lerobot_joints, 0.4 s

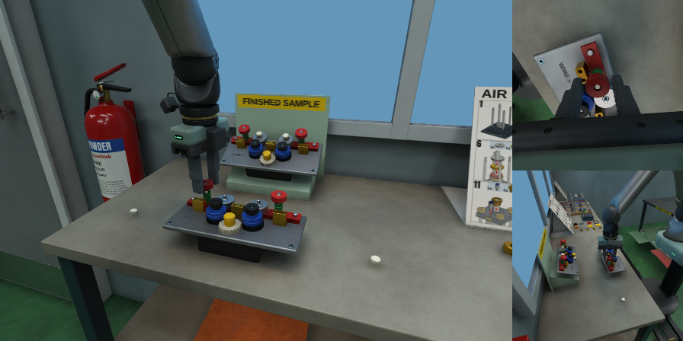R joints -16 32 -4 103 3 45 -66, 543 115 105, 0 0 -100, 97 -23 0, 36. Torso joints 505. Base. Camera 92 -137 345, 87 29 -39, 31 -95 -1
{"j1.pos": -15.7, "j2.pos": 32.4, "j3.pos": -3.9, "j4.pos": 102.7, "j5.pos": 3.1, "j6.pos": 45.0, "j7.pos": -66.2, "grip.pos": 33, "t1.pos": 505.2, "forward.pos": 0.0, "left.pos": 0.0, "turn_left.pos": 0.0}

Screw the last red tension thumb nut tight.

{"j1.pos": -5.5, "j2.pos": 32.6, "j3.pos": 9.4, "j4.pos": 102.8, "j5.pos": -6.9, "j6.pos": 44.9, "j7.pos": -108.4, "grip.pos": 33, "t1.pos": 505.2, "forward.pos": 0.0, "left.pos": -0.1, "turn_left.pos": 0.0}
